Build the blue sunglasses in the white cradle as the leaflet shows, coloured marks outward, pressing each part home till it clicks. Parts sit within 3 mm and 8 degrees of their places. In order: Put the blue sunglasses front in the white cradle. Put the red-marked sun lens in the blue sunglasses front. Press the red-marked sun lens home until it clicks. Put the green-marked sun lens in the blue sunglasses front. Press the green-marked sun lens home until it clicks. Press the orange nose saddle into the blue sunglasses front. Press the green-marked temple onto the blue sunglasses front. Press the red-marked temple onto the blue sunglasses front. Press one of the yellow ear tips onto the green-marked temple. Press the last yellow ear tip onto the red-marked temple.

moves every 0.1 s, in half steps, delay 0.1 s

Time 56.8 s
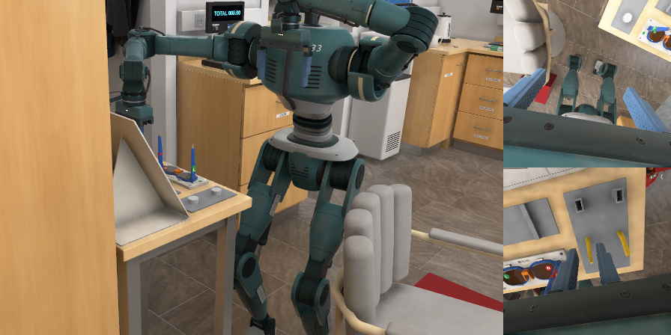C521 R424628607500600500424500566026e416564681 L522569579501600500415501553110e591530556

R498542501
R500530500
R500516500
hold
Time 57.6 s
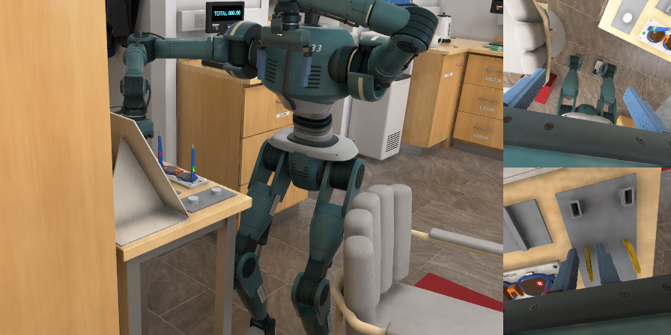C521 R424637608499600500425499566021e416567680 L522569579501600500415501553110e591530556

hold
hold
hold
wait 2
R500480500
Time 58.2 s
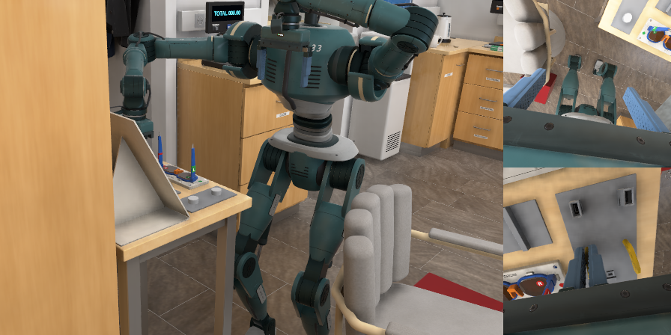C521 R424637607499600500425499566006e416567680 L522569579501600500415501553110e591530556

R502456499
R502428499
R503412498502500499500
R515406490
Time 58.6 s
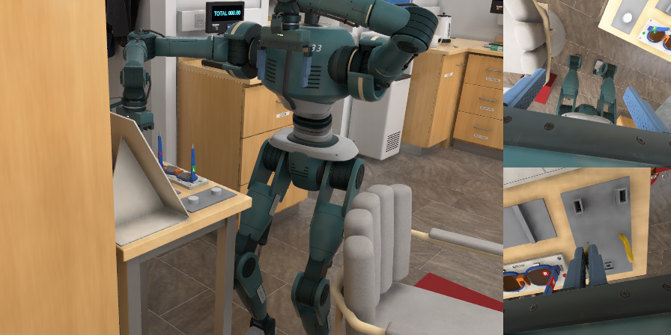C521 R424629607499600500425499566006e416565681 L522569579501600500415501553110e591530556

R534414479503500498500
R558436464503500498500e509466453
R575460453
R583474447502500499500
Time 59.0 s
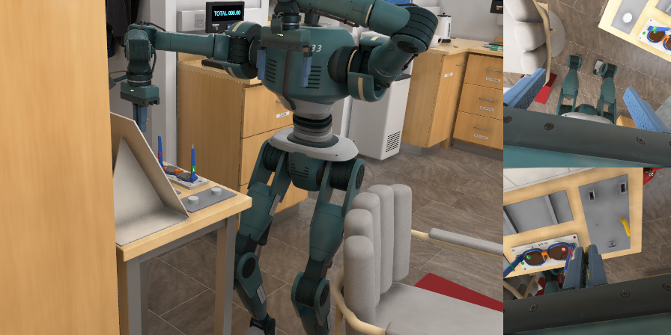C521 R429612604500600501424500566006e417558676 L522569579501600500415501553110e591531556

R587478447503500498500
R587480447
R586482445501498497500
R584484446
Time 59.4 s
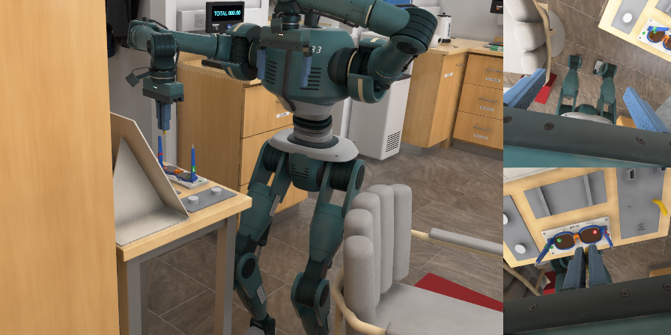C521 R449606592501600504424499565006e421555660 L522569579501600500415501553110e591531556

R579488450502500499500
R560498463e531490447
R537510477e518496470
R516510489
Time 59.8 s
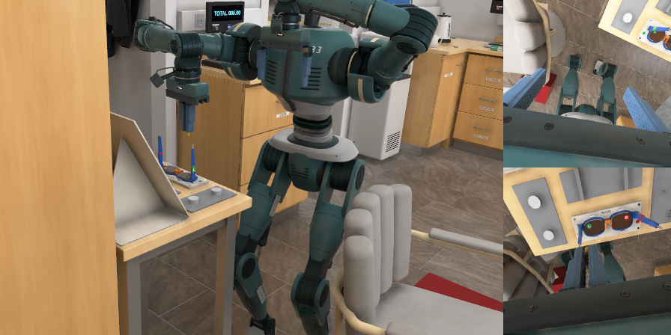C521 R464603583502600505424499565006e428553645 L522569579501600500415501553110e591531556

hold
hold
hold
R499506503499500498500
R501514504498500497500
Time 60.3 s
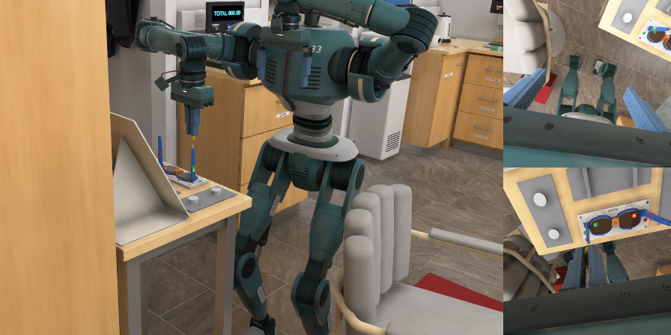C521 R467605581502600504424499565006e429553644 L522569579501600500415501553110e591531556

R499514503
R500512500
R500510500
R500512500
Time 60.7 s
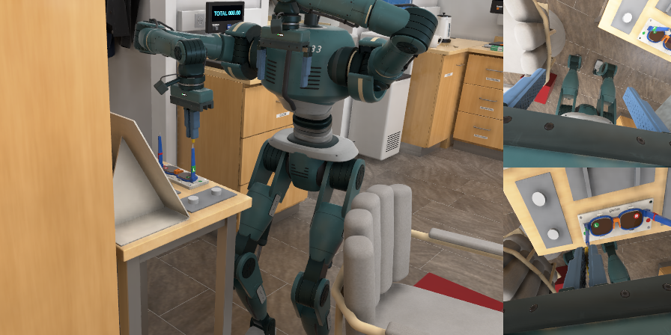C521 R467607581504600503424501565006e428554645 L522569579501600500415501553110e591531556

R500512500
R500512500
R500512500
R500514500
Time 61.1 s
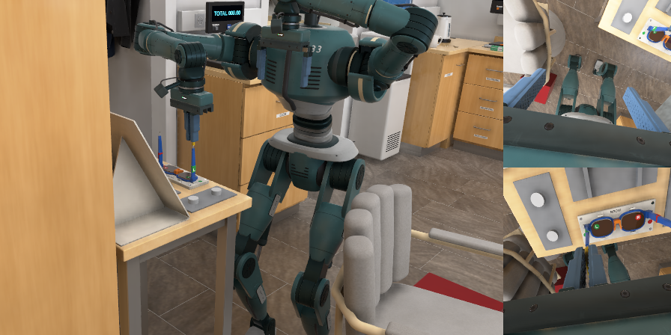C521 R467609581504600503424501565006e428555644 L522569579501600500415501553110e591531556

R500516500
R500518500
R500520500
R500518500
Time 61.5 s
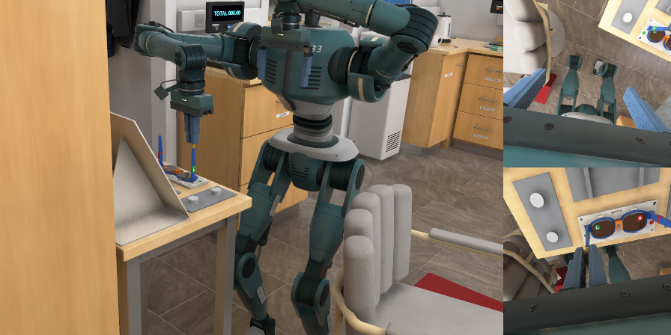C521 R467611581504600503424501565006e428556644 L522569579501600500415501553110e591531556

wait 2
R499510503
R499506503
R498504501
hold
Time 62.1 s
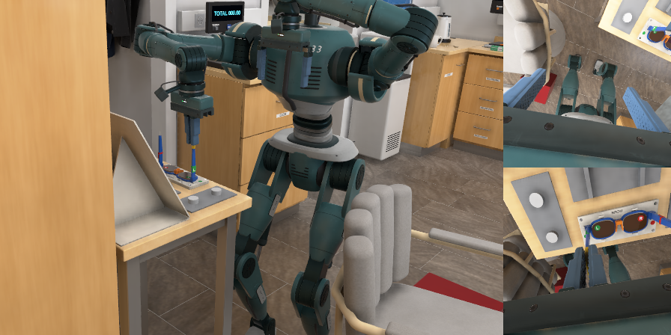C521 R467611581504600503424501565006e428556644 L522569579501600500415501553110e591531556

hold
hold
R500500500
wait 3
R500500500500500500511
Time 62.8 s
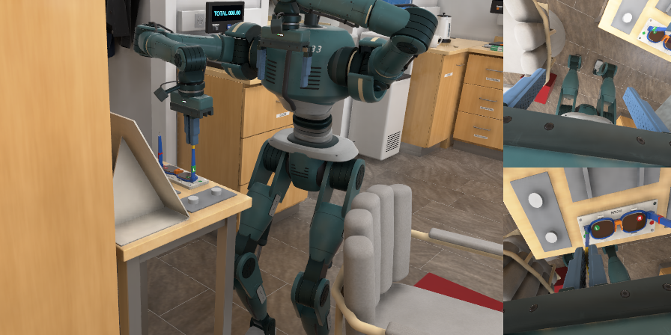C521 R467611581504600504424501565006e428556644 L522569579501600500415501553110e591531556

hold
hold
hold
R499492498
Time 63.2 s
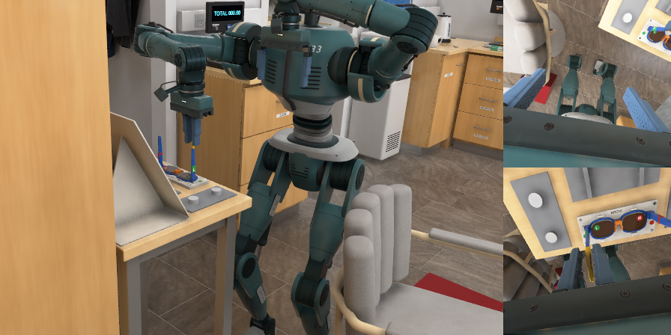C521 R467611581504600504424501565017e428556644 L522569579501600500415501553110e591531556

R499472498
R492452503500500500509
R478442513
R453452528
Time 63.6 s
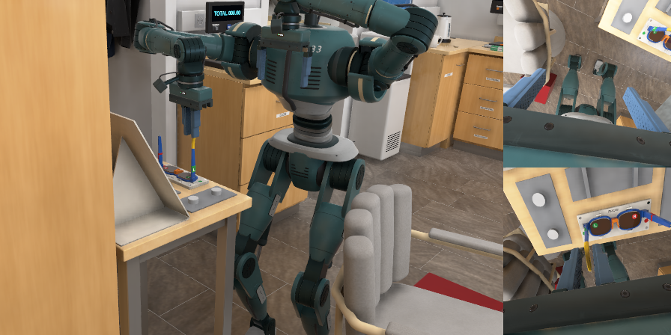C521 R466605581504600504424501565021e428554645 L522569579501600500415501553110e591531556

R430488546
R412520559498500501500
R405534563
R408534564499500503500
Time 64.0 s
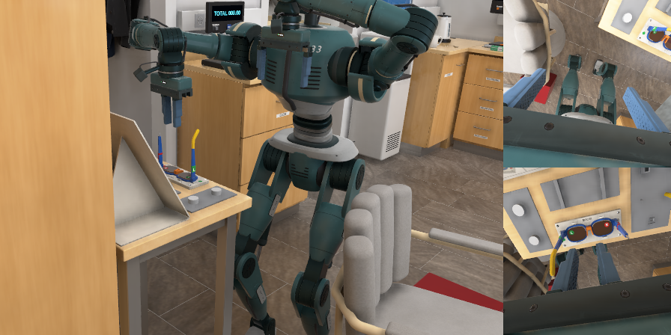C521 R450603591503600502424501565026e422554657 L522569579501600500415501553110e591531556

R408534564499500503500e476518585
R407532562498500504500e483512585
R407532562
R411538562
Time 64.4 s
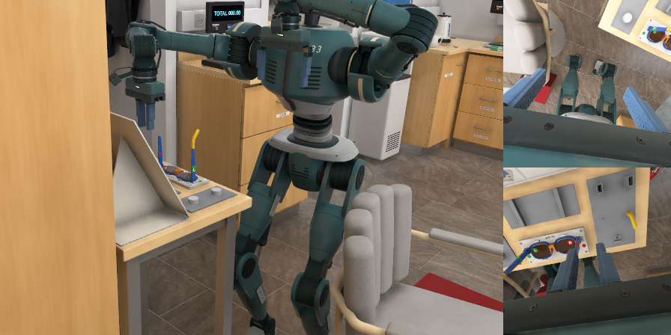C521 R431610605501600501424500565026e417558676 L522569579501600500415501553110e591531556

R416548558498502501500
R433556547
R461556527499500503500
R485546510
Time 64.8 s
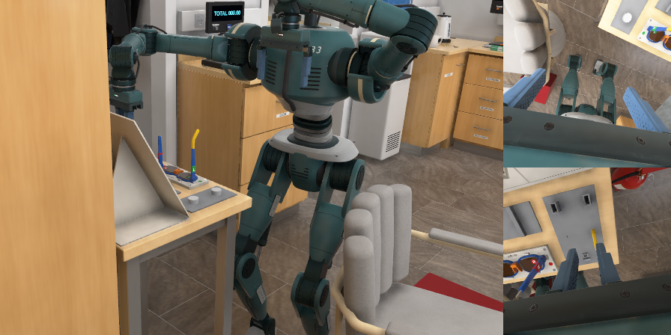C521 R415620616501600500425501566026e416563690 L522569579501600500415501553110e591531556

R498526501
hold
R500500500
hold
R498504501
R497516502
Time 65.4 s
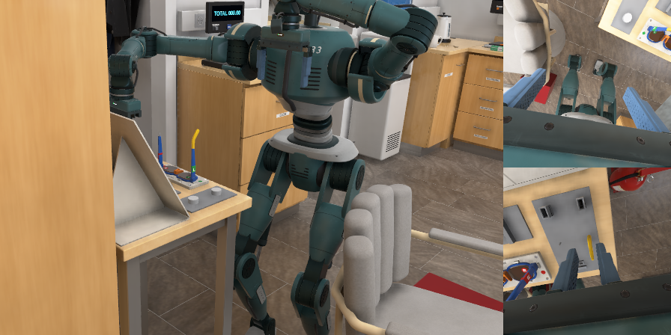C521 R414625616500600500424500565026e416565691 L522569579501600500415501553110e591531556

R495532503
R497544502
R498546501
R500538500
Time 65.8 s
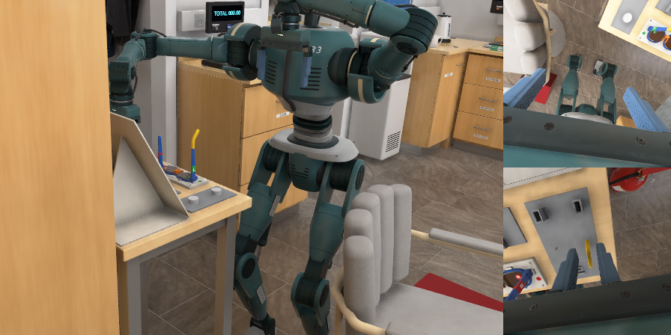C521 R413631617500600500424500566026e416567691 L522569579501600500415501553110e591531556

R500526500
hold
hold
R500500500500500500474
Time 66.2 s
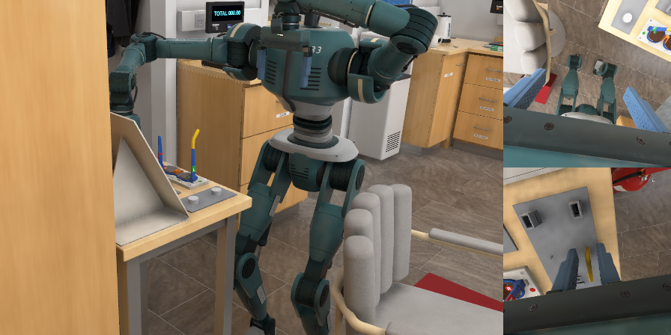C521 R413637617500600500424500565026e416568690 L522569579501600500415501553110e591531556

hold
hold
hold
hold
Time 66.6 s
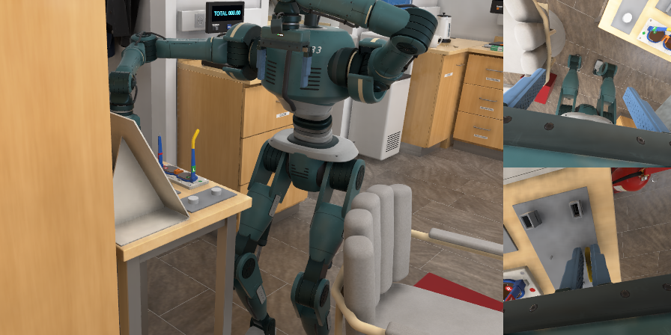C521 R413637617500600500424500565007e416568690 L522569579501600500415501553110e591531556

hold
hold
hold
R502482499e499488498
R503460498
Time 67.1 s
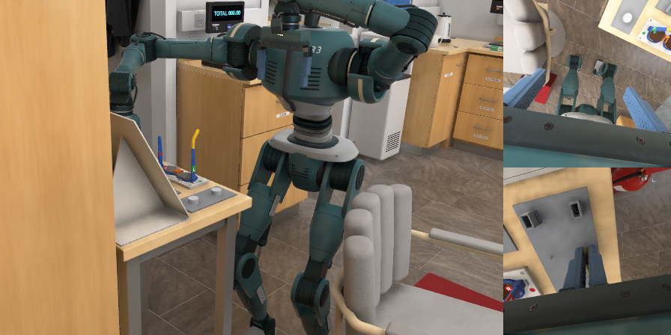C521 R413637617500600500424500565006e416568690 L522569579501600500415501553110e591531556

R516438491
R533428484502500499500
R551428475503500498500
R562432467503500498500
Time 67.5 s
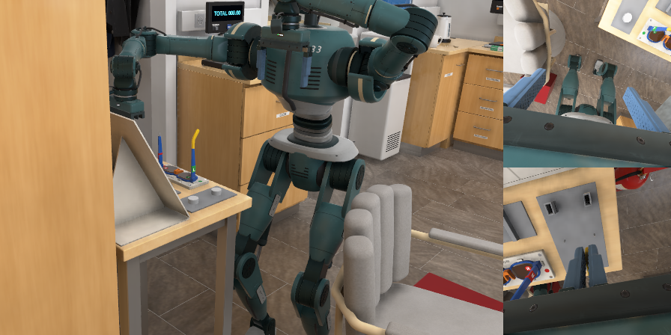C521 R418623614500600500424500566006e416565690 L522569579501600500415501553110e591531556

R568438465505500497500
R571440465
R568442465502498496500e506472449
R565448467e509470450
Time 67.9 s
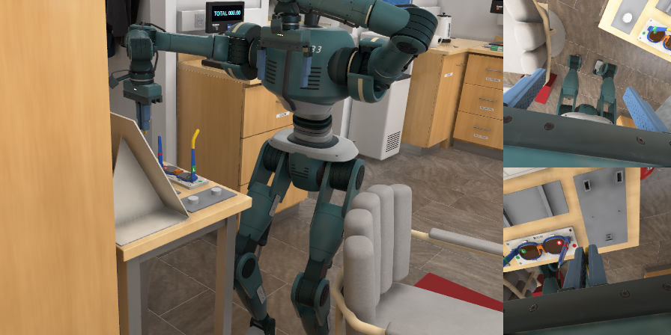C521 R433610607502600503424499565006e416560680 L522569579501600500415501553110e591531556

R551470475e509478460
R533492484502500499500
R514500493
hold
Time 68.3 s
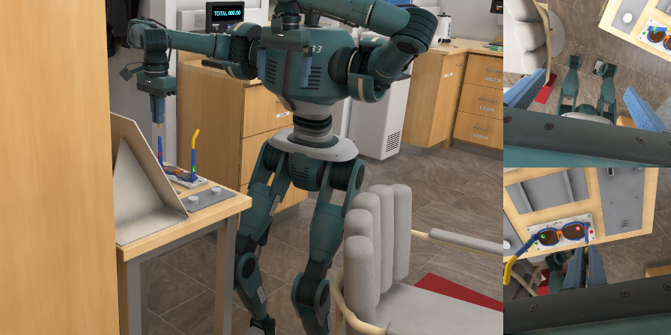C521 R442605603503600504424500565006e418556672 L522569579501600500415501553110e591531556

hold
R500508500
R498514501499502498500
R498514501
R500512500
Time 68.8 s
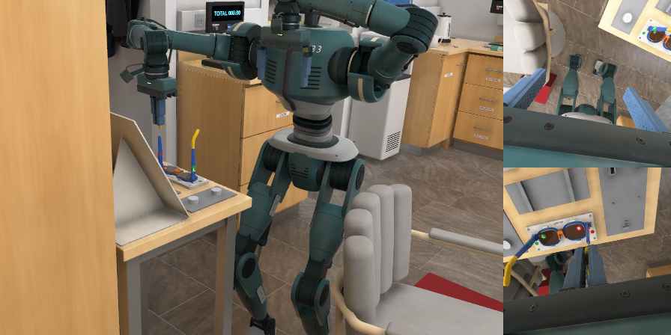C521 R442606602504600504424500565006e417556672 L522569579501600500415501553110e591531556

R500512500
R500512500
R499510498498500501500
R500510500
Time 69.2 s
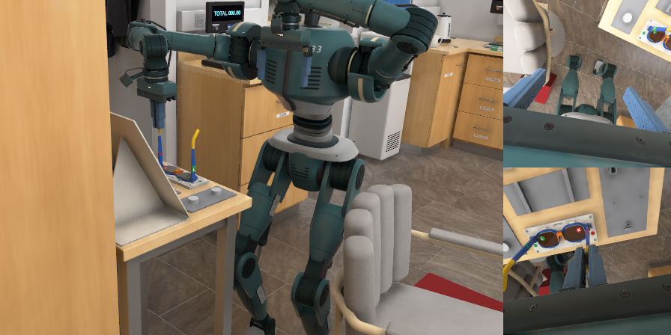C521 R442608602504600504424501566006e417557672 L522569579501600500415501553110e591531556

R500514500
R500516500
R500516500
R500518500
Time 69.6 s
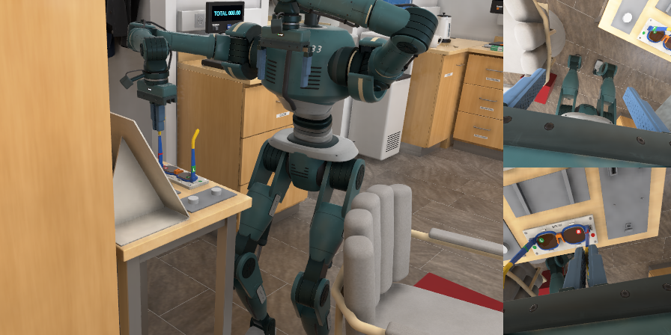C521 R442610602504600503424501566006e417558672 L522569579501600500415501553110e591531556

R500520500
R502516499
hold
hold
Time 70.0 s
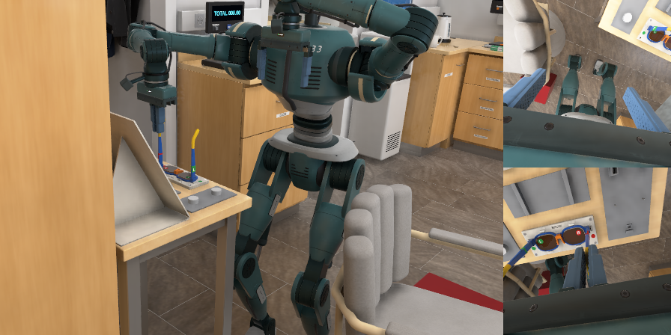C521 R442611602504600503424501566006e417559672 L522569579501600500415501553110e591531556

R500510500
R500506500
hold
hold
R500500500
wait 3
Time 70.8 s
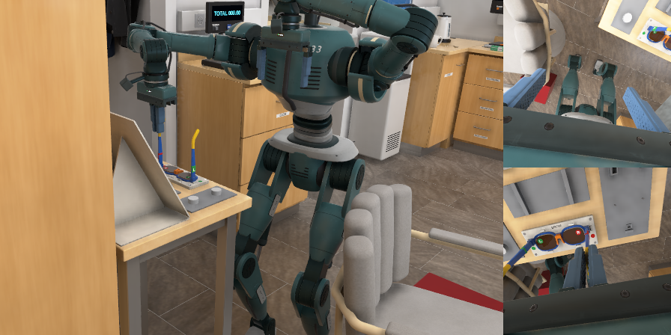C521 R442611603504600503424501566006e417559672 L522569579501600500415501553110e591531556

R500500500500500500511
hold
hold
hold
hold
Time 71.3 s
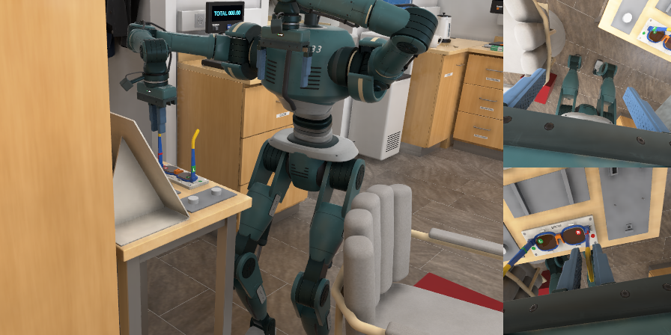C521 R442611603504600503424501566017e417559672 L522569579501600500415501553110e591531556

R499484498
R501460497500500500540
R508430502500500500540
R517408507498500501540
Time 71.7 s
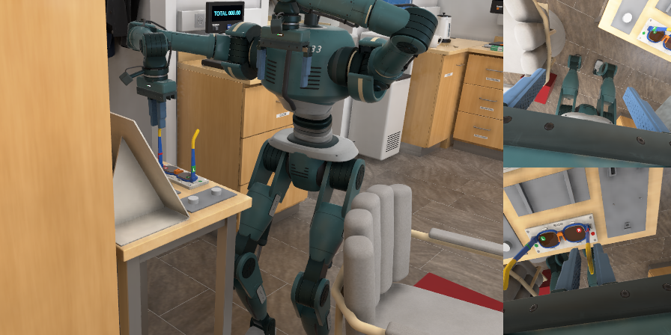C521 R442606602504600503424501565024e417557672 L522569579501600500415501553110e591531556

R535404519498500504540
R553414531496500505540
R554434533496500505540e507462510
R542452525497500502540
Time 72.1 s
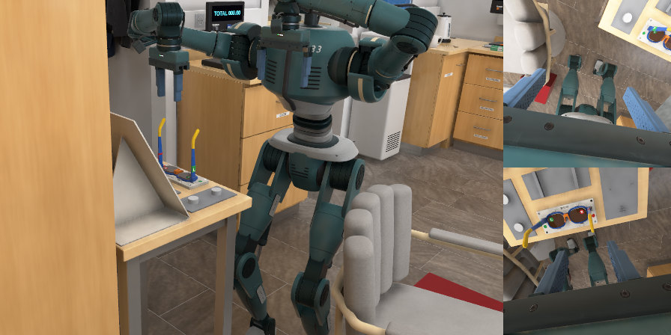C521 R450587607501600501424500565060e418550672 L522569579501600500415501553110e591531556

R524474513500500500540
R508490504500500500536
hold
R500500500
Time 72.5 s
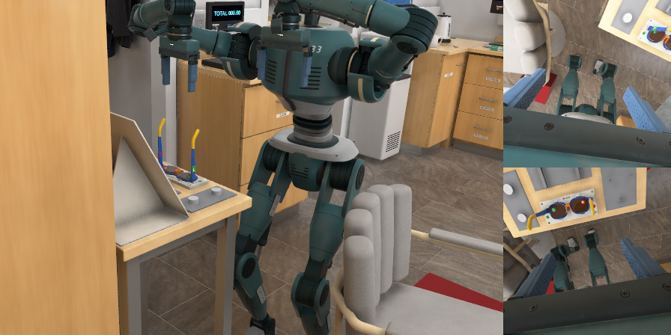C521 R454582610500600500424500566096e419546673 L522569579501600500415501553110e591531556

hold
hold
hold
hold
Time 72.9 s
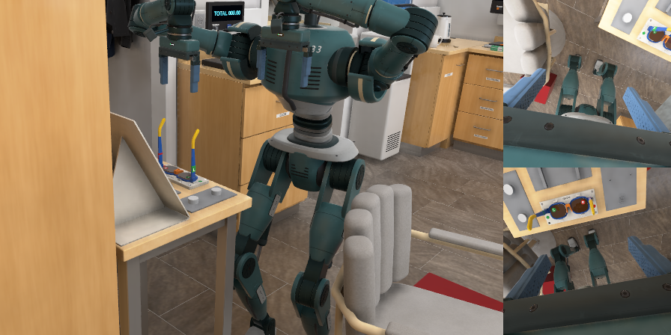C521 R454582610500600500424500566109e419546673 L522569579501600500415501553110e591531556

hold
hold
hold
hold
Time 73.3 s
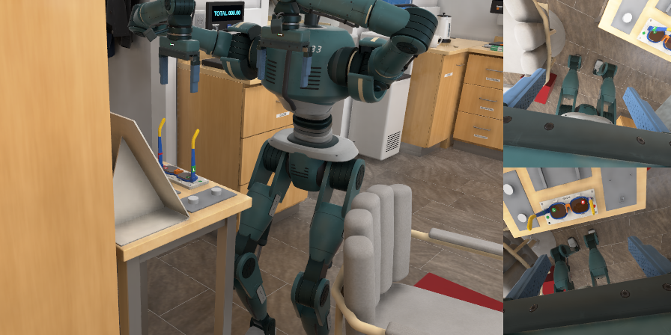C521 R454582610500600500424500566109e419546673 L522569579501600500415501553110e591531556

hold
hold
hold
hold
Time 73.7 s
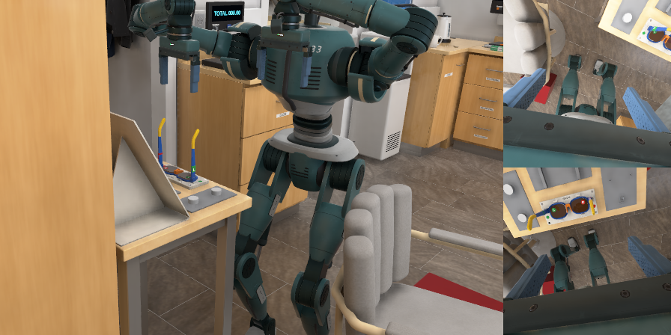C521 R454582610500600500424500566109e419546673 L522569579501600500415501553110e591531556

done
